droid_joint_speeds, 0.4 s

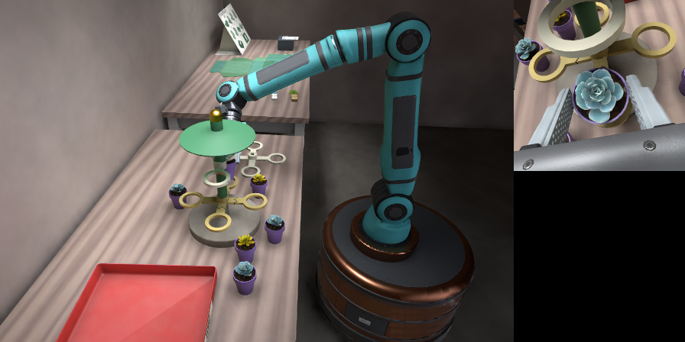R joints 20 3 113 55 77 67, 668 -27 158, 23 76 -60, 96 -29 0, 57. Base. Camera 779 913 747, -18 -81 -56, -97 22 -1

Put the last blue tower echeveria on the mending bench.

[0.12, 0.05, -0.10, -0.07, 0.11, -0.02, 0.50, 0.000, 0.000, 0.000]
